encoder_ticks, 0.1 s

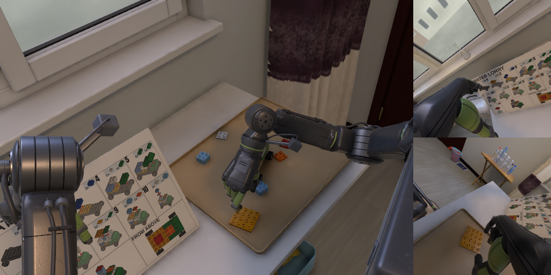R joints 29 32 -26 106 73 -91 -46, 410 -133 57, -1 0 -100, 4 100 0, 33, tips 15 14 109, 15 80 110, 7 43 74, -9 40 66, -22 39 59. L joints 95 48 -59 97 70 -98 42, 533 249 366, 0 0 -100, -100 0 0, 96, tips 15 12 123, 21 -106 124, 4 -106 125, -13 -107 122, -28 -104 102. Torso joints 372. Base. Camera 116 385 835, 45 -59 -67, -84 -53 -9
2378,2411,1750,3259,2880,1010,1523,33,15,14,109,15,80,110,7,43,74,-9,40,66,-22,39,59,3126,2597,1372,3155,2843,937,2527,96,15,12,123,21,-106,124,4,-106,125,-13,-107,122,-28,-104,102,372,0,0,2048

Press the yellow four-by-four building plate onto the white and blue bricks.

2387,2384,1712,3230,2879,1007,1469,32,16,14,109,15,80,110,7,43,74,-9,40,66,-22,39,58,3126,2597,1372,3156,2843,937,2527,96,15,12,123,21,-106,124,4,-106,125,-13,-107,122,-28,-104,102,372,0,0,2048
